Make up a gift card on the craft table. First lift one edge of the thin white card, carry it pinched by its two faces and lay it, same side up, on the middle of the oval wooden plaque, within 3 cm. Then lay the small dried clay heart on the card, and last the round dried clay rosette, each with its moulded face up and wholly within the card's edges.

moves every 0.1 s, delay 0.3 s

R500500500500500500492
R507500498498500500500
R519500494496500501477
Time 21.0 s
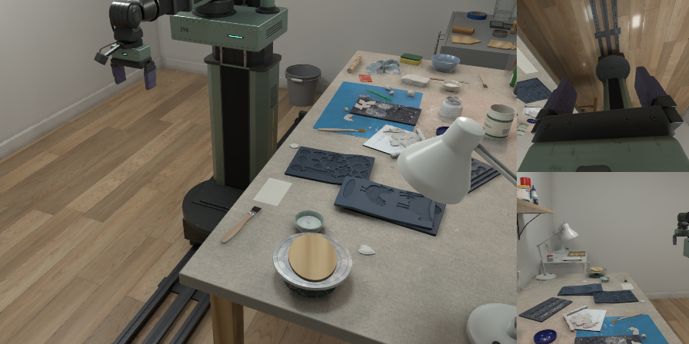C533 R412627557500600500408500540094e421578580

R532499490494500501500
R542499486491500501472
R548498484489500499500
R550497484488500497483
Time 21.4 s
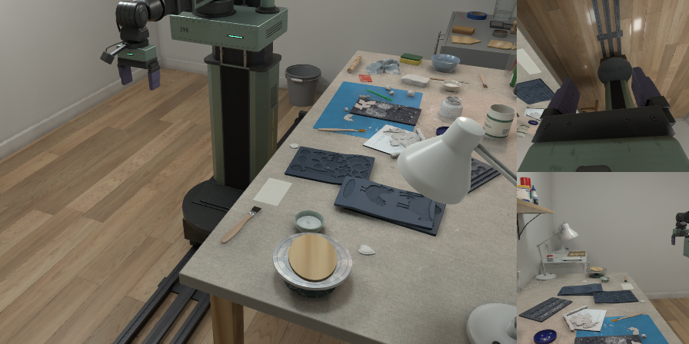C533 R420627554499600495408501540071e428578581

R550496484489499496500
R551496484489499494478
R551495483490499491500
R551494483491499490482
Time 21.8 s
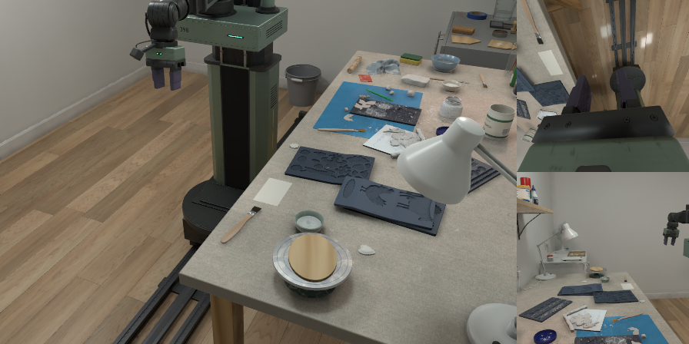C533 R442626547501598478408510539040e445578583

R551493483492499488500
R551492483493498487494
R551491483494497485500
R551490483496497484500
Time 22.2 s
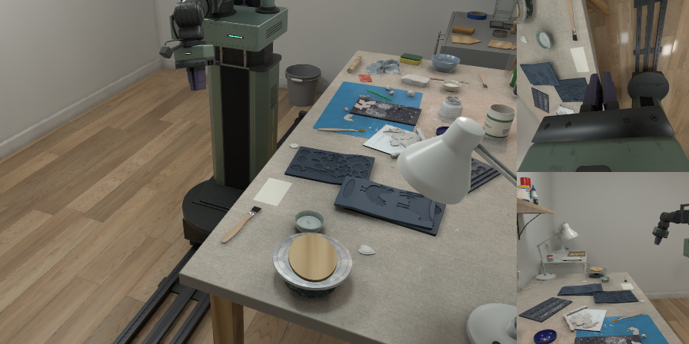C533 R465624540515593466411528536005e458578582

R551490483498497484500
R551489483500496483500
R551488483502496482500
R550488483504495482500
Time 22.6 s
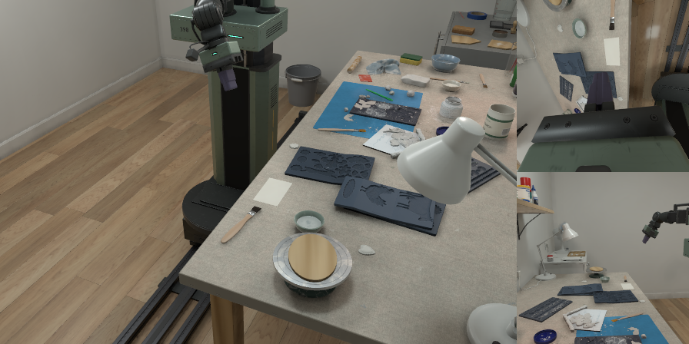C533 R487620533536585462418549530000e468578576

R544489486505495485500
R533491489504496488500
R520493493503498492500
hold
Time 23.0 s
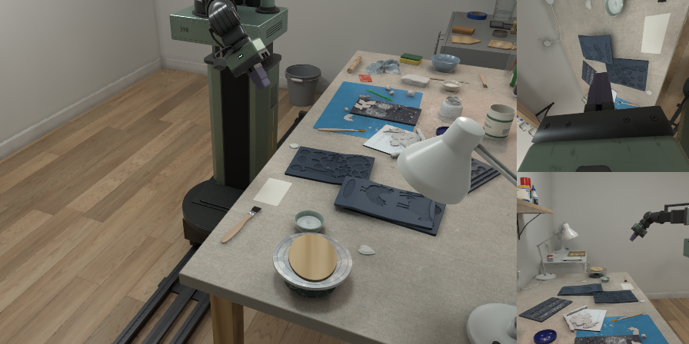C533 R509615526558575469430565529000e477578566

hold
hold
hold
hold
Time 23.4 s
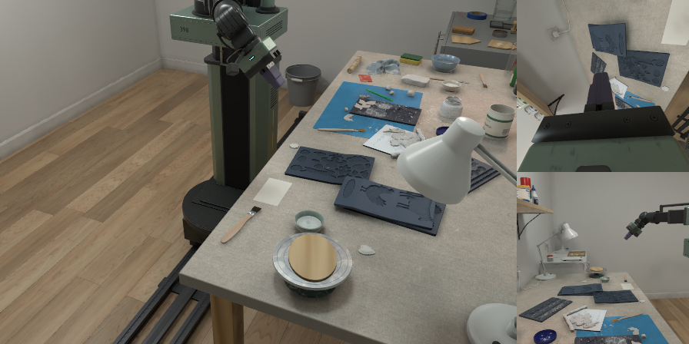C533 R514614524564572472434569529000e479578562

R500502500
R500506500e500506500
R500511500e500511500
R500514500e500515500
R500518500e500517500
R500521500e500520499
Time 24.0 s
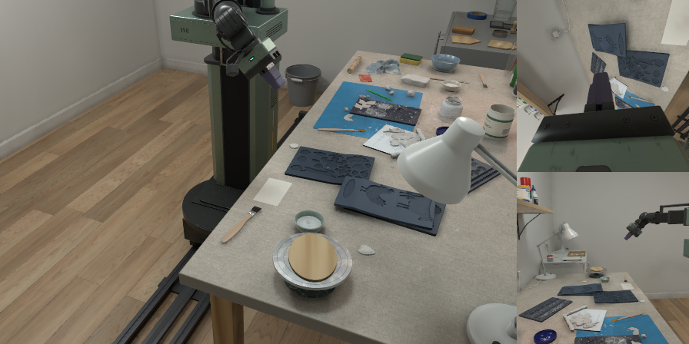C533 R514615524564572472434569529000e479581563

R500525500e501521499
R500528500e502521498
R500527500e502521499
R500526500e501521499
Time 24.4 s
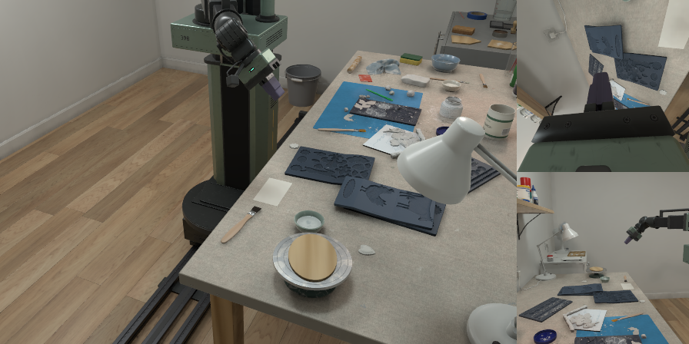C533 R514624524563572472434569529000e479590562

R500526500e501521499
R500525500e500521499
R500525500e500521500
R500525500e500521500
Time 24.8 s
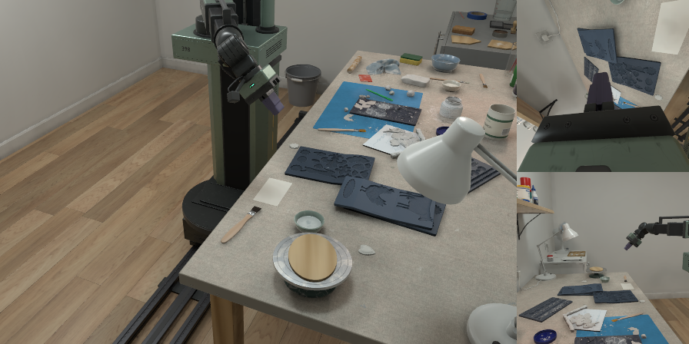C533 R514634524562573473433568530000e479600562

R500525500e500521499
R500525500e500521499
R500525500e501521499
R500525500e501521499
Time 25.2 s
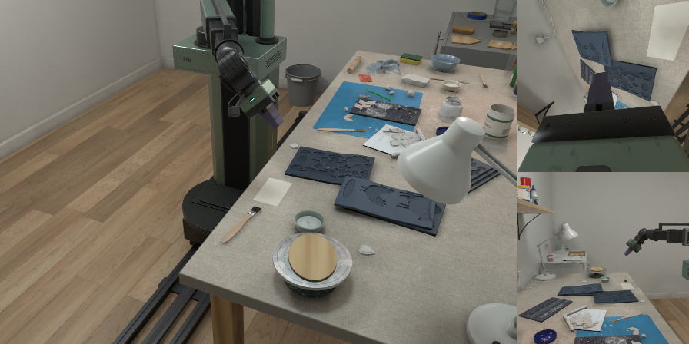C533 R514644524562573473433568530000e479610562

R500526500e501521499
R500526500e501521499
R500525500e500521499
R500525500e500521500
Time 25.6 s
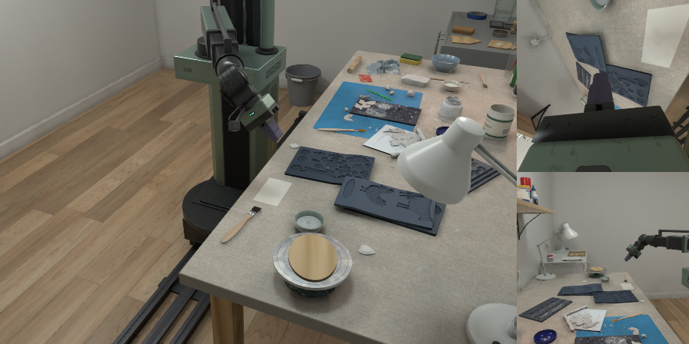C533 R514654524562573473433568530000e479620562

R500526500e501521499
R500525500e501521499
R500526500e500521499
R500526500e500521499
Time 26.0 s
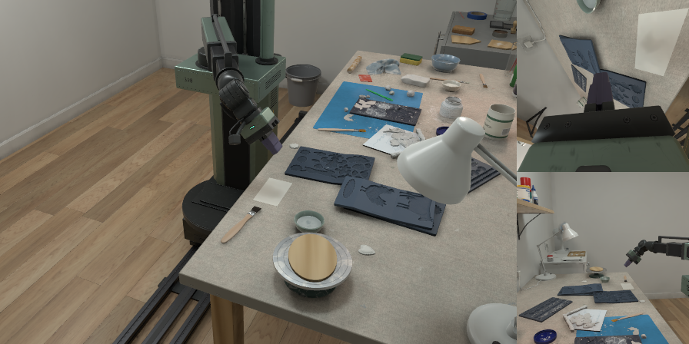C533 R514664524562573473433568530000e479630562

R500525500e500521500
R500525500e500521500
R500525500e500521499
R500526500e501521499
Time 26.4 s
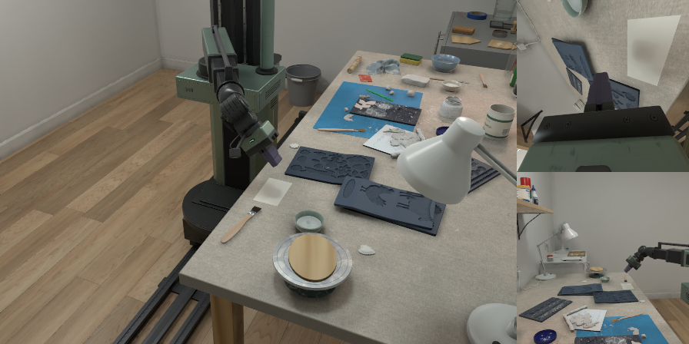C533 R514674524562573473433568530000e479640562

R500524500e500521500
R500521500e499521500
R500517500e498519501
R500511500e499512500
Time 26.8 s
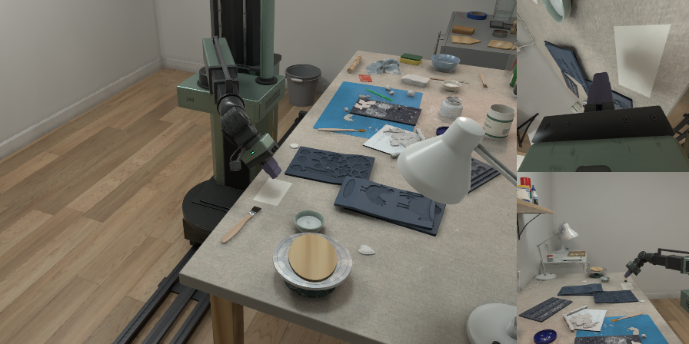C533 R514684524562573473433568530000e479650562

R500506500e500506500
hold
hold
R500501500500499501500
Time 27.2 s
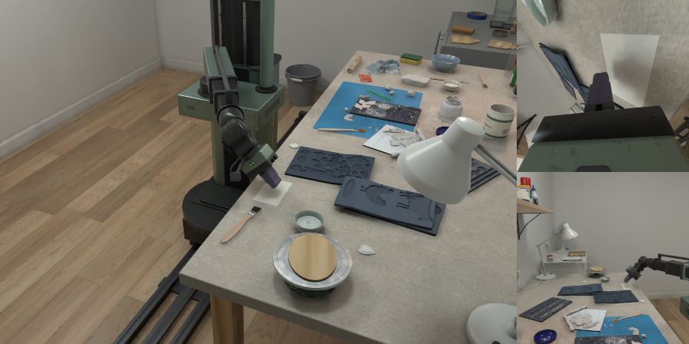C533 R514691524564572472434569529000e479656562

R501508503502499507500
R503514505505499512500
R503514504505500512500
R501511501504500509500
